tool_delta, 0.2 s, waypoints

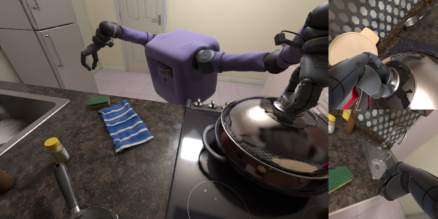R -370 297 734, -12 99 -6, -84 -13 -52, 3, tips 17 31 105, 26 49 107, 7 49 107. L 332 216 320, 0 100 1, 32 -1 95, 42, tips 18 -11 105, 26 -68 106, 7 -68 106. Camera 430, 1 61 79, 100 -1 0

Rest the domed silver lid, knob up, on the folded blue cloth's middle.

R500500500t500500500i500500500m500500500 L516501495500500501485t501467491i500524492m500514497
